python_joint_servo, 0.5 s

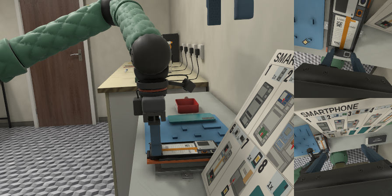R joints 126 48 -105 94 -66 100 -135, 772 -298 1177, 0 0 -100, 0 -100 0, 110. L joints 115 16 -111 106 109 -71 79, 672 -108 909, 0 0 -100, -5 -100 0, 50. Torso joints 515. Camera 643 -675 1147, 2 98 -22, 100 -4 -6
right.servo_j([2.206, 0.831, -1.841, 1.640, -1.146, 1.747, -2.352])
right.gripper.move(0.110)
left.servo_j([2.001, 0.286, -1.943, 1.846, 1.910, -1.237, 1.378])
left.gripper.move(0.050)
torso.move(0.515)

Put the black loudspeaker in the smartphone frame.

left.servo_j([1.998, 0.286, -1.945, 1.847, 1.906, -1.235, 1.379])
left.gripper.move(0.048)
